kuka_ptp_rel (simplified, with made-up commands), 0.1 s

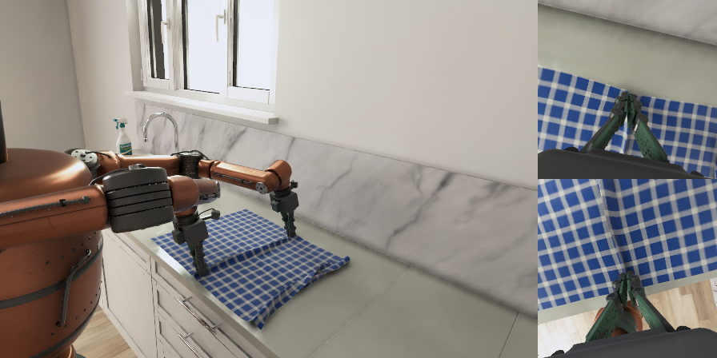R joints 108 25 -93 94 -85 63 48, 461 141 932, 16 14 -98, 68 -73 1, 3. L joints 69 58 -58 80 65 -86 -104, 754 417 933, 24 20 -95, 65 -76 0, 2. Torso joints 370. Camera 644 -746 1524, 1 95 -31, 100 0 5

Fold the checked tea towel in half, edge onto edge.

R: PTP_REL {A1 0.62, A2 0.63, A3 0.63, A4 0.39, A5 0.69, A6 0.66, A7 -0.21}
R: GRIP(5.3)
L: PTP_REL {A1 0.66, A2 0.34, A3 0.33, A4 0.43, A5 0.42, A6 -0.92, A7 0.02}
L: GRIP(1.0)
